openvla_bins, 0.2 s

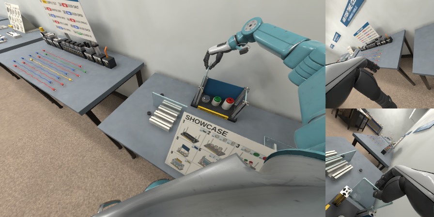R 262 -238 618, -7 60 80, -87 -43 25, 0, tips 14 37 124, 23 51 125, 6 52 125. L -479 -2 227, 0 62 79, 34 74 -58, 96, tips 15 12 123, 21 -106 124, 4 -106 125. Base. Head -20 52. Camera 1390, 0 -62 -79

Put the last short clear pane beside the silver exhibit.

128 143 147 128 128 128 0 128 128 128 128 128 128 128 128 128 128 128 128 128 128 128 255 128 128 128 128 128 128 128 128 128 128 128 128 128 128
